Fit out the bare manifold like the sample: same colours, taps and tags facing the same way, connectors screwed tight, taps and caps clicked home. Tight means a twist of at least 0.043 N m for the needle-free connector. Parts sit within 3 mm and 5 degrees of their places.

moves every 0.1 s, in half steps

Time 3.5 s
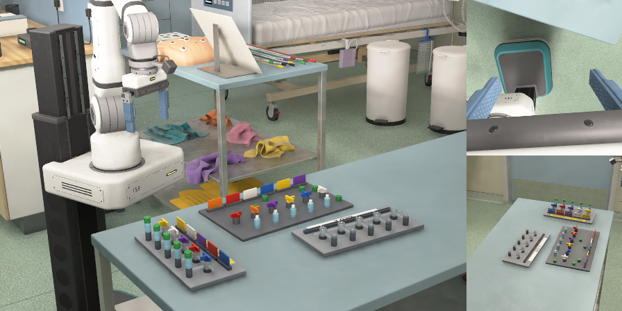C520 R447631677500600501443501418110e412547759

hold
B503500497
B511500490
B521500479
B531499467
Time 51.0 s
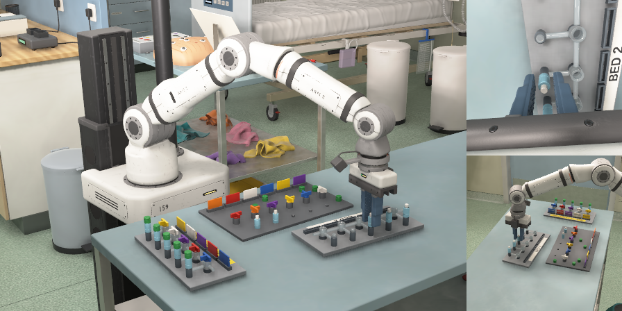C520 R575676625500600500443500582022e504591681

R500500500500392500500
R500500500499392502500
R500500500499392502500
R500500500500392500500
R498500499500392500500
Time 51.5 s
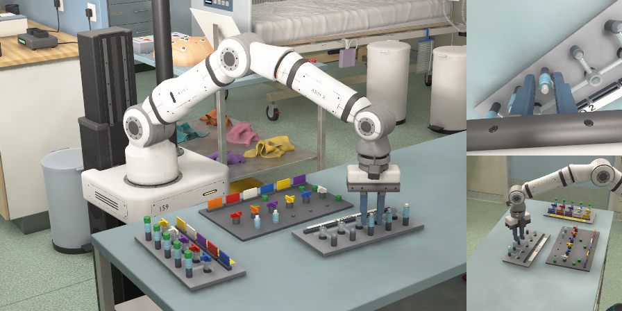C520 R575676625500600500400500497022e504591681

R497498501500392500500
R499498502499392502500
R500500500499396502500
R500500500500412500500
R500500500500434500500
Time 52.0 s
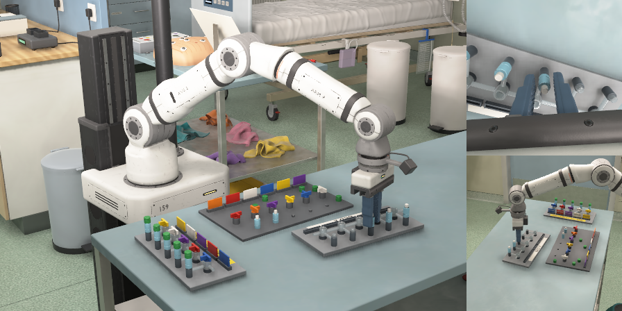C520 R575676625500600500444500417022e504591681

R500498500500464500500
R500500500500488500500
hold
R500500500500500500478
hold
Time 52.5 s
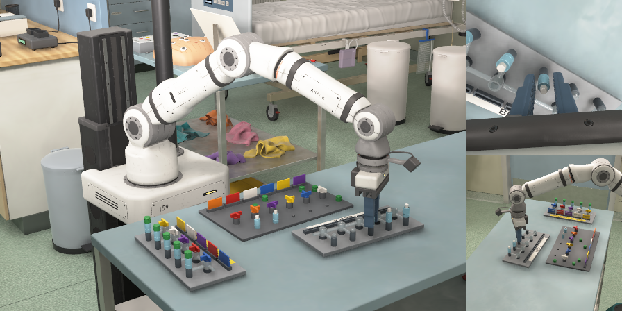C520 R575676625500600500458500409022e504591681

hold
hold
R497498501500504500500
R497498501500524500500
R497498501500546500500
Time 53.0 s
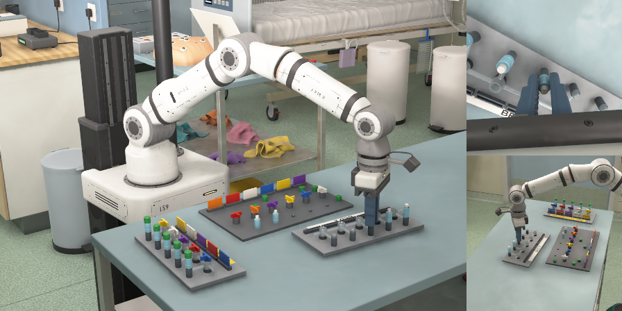C520 R575676625500600500452500412013e504591681

R499498502500572500500
R499498502500592500500
R499498502501600498500
R499498502501600498500
R499498502501600498500
